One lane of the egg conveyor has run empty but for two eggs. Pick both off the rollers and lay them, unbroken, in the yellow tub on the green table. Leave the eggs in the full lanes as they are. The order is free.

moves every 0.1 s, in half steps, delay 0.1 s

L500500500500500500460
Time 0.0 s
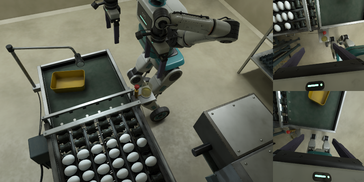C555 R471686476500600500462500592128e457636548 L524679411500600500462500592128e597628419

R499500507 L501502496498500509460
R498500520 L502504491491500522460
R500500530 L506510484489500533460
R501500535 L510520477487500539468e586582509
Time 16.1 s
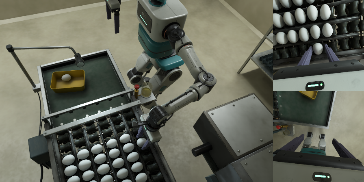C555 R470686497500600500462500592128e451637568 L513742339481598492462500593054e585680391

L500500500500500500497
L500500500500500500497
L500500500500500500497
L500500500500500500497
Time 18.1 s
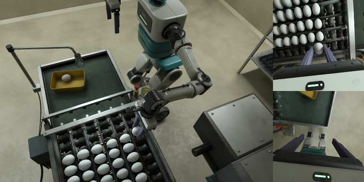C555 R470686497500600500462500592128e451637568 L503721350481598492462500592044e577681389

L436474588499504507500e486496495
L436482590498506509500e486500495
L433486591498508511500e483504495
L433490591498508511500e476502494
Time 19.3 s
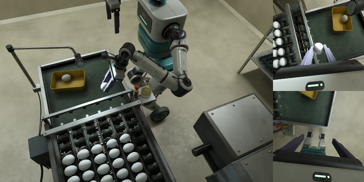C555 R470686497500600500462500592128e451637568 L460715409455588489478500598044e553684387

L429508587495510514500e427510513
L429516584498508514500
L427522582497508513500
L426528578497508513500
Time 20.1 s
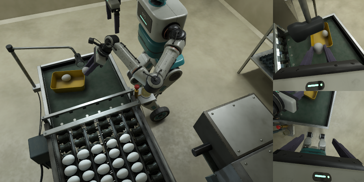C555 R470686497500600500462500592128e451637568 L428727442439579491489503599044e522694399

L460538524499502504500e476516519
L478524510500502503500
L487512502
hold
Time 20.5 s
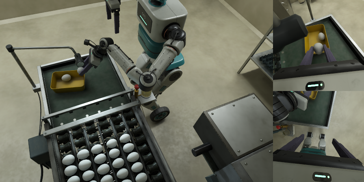C555 R470686497500600500462500592128e451637568 L422733446437577491490503599044e518697402

hold
hold
L500500500
L497504500
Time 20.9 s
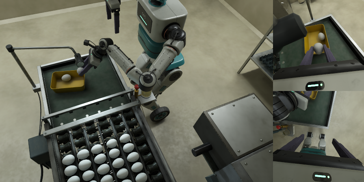C555 R470686497500600500462500592128e451637568 L421733446437577491490503599044e518697402

L487520497
L474542493
L464562492499500501500
L458570493
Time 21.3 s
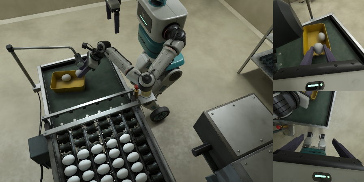C555 R470686497500600500462500592128e451637568 L417740445437577491490503599044e517699403

L461564492
L467550495
L479532497
L490516499500500500513
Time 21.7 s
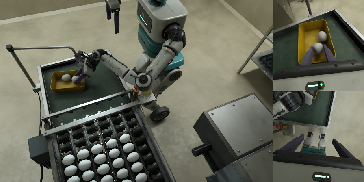C555 R470686497500600500462500592128e451637568 L409753444437577491490504599044e514706408

L497506497
L500502500
hold
hold
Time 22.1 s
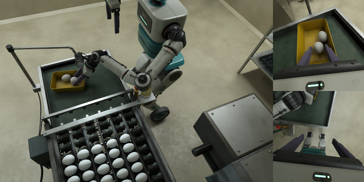C555 R470686497500600500462500592128e451637568 L409754443437577491490504599057e514706408

L500500500
hold
hold
hold
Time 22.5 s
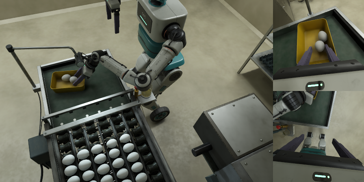C555 R470686497500600500462500592128e451637568 L409754443437577491490504599057e514706408

L509484502e501486493
L521464503
L534444504
L544432507
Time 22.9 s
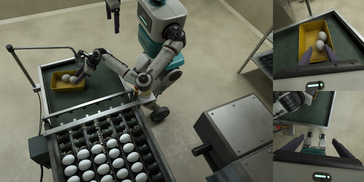C555 R470686497500600500462500592128e451637568 L413747444437577491490504599057e516703406

L547424507499498499500
L547424507499498499509
L544428507
L540436506
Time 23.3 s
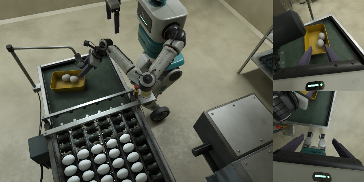C555 R470686497500600500462500592128e451637568 L422733445437577490489504599057e518698403

L530452505e506472490
L519470503
L510488501
L503496500
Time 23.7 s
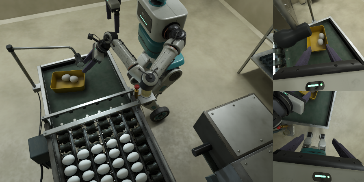C555 R470686497500600500462500592128e451637568 L428724446437577490489504599066e519693400

hold
hold
hold
hold
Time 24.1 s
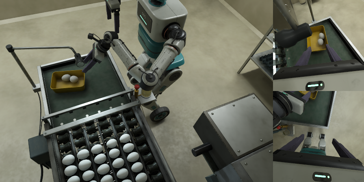C555 R470686497500600500462500592128e451637568 L428723446437577490489504599066e520692400

hold
hold
hold
hold
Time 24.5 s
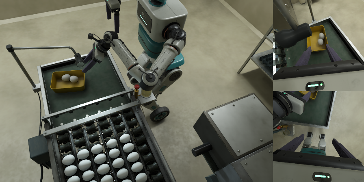C555 R470686497500600500462500592128e451637568 L428723446437577490489504599066e519692400

done
